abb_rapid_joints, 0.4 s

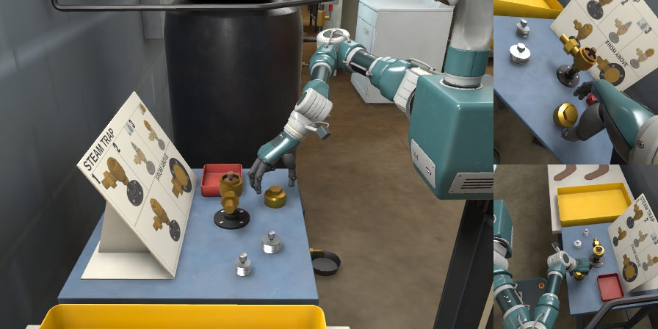R joints 108 65 -119 141 -130 61 -107, 412 -130 54, -1 0 -100, 96 27 -1, 75, tips 15 2 124, 23 92 125, 6 92 125, -10 40 65, -21 39 58. Torso joints 636. Base. Camera 493 847 619, -1 -89 -46, -100 1 -1
MoveAbsJ [108.1,64.5,-118.5,141.1,-130.3,61.2,-106.9], vmax, fine, tool0;
g_MoveTo 75.1;
Set_thumb [15.2,1.8,124.3];
Set_index [23.3,91.9,125.4];
Set_middle [6.5,92.0,125.3];
Set_ring [-9.7,39.5,64.6];
Set_little [-21.2,38.6,58.5];
Set_torso [636.0];
Set_base [0.0,0.0,0.0];

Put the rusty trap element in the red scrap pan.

MoveAbsJ [120.9,59.4,-110.5,135.5,-107.9,66.4,-112.9], vmax, fine, tool0;
g_MoveTo 43.5;
Set_thumb [15.2,17.9,124.5];
Set_index [23.3,73.9,125.4];
Set_middle [6.5,73.5,125.4];
Set_ring [-9.7,40.2,65.7];
Set_little [-20.9,39.2,59.4];
Set_torso [636.9];
